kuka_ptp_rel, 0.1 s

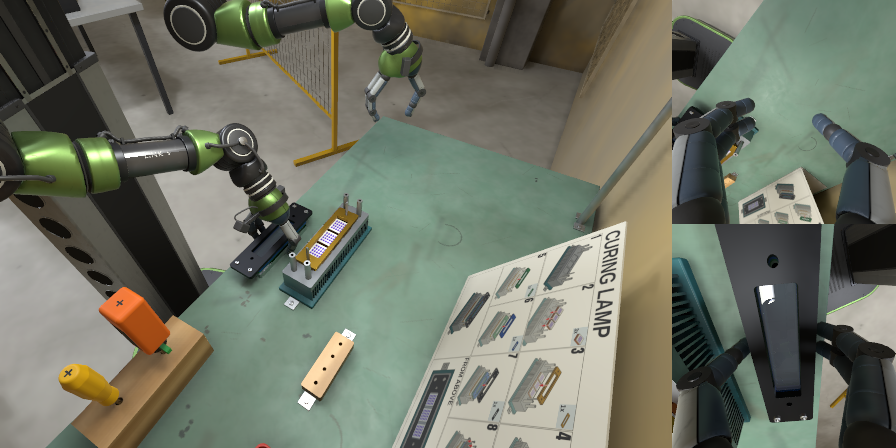R joints -53 -10 83 -41 -66 -91, 313 -17 20, -2 0 -100, -94 35 2, 67, tips 0 -43 145, 12 42 147, -12 42 147. L joints 3 0 103 -13 -67 -160, 525 266 207, -2 -1 -100, 93 37 -2, 63, tips 0 41 145, 12 -40 146, -12 -40 146. Torso joints 839. Base. Camera 543 -471 622, -13 66 -74, 98 20 1

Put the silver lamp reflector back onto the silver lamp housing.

R: PTP_REL {A1 -0.02, A2 0.02, A3 -0.09, A4 -0.02, A5 0.04, A6 0.06}
R: GRIP(67.9)
L: GRIP(63.6)
